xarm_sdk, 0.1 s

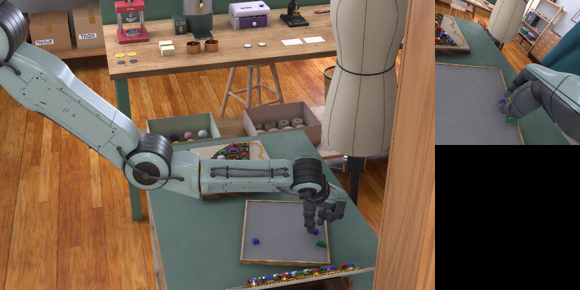R 745 -155 41, -4 12 -99, 91 41 1, 9, tips 20 36 149, 21 76 150, 8 52 90, -13 49 80. Camera 53 -1232 993, 32 81 -49, 92 -39 -3
arm.set_servo_cartesian([744.6, -154.6, 40.7, 179.3, -7.3, 114.5])
arm.set_gripper_position(65)
arm.move_thumb(19.7, 36.4, 148.8)
arm.move_index(20.8, 76.2, 149.9)
arm.move_middle(8.2, 52.4, 89.8)
arm.move_ring(-13.3, 48.6, 80.0)

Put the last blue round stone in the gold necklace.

arm.set_servo_cartesian([744.7, -154.7, 30.5, 179.3, -7.2, 114.5])
arm.set_gripper_position(66)
arm.move_thumb(19.3, 36.2, 149.1)
arm.move_index(20.1, 75.9, 150.2)
arm.move_middle(8.2, 52.3, 90.1)
arm.move_ring(-13.3, 48.7, 80.2)
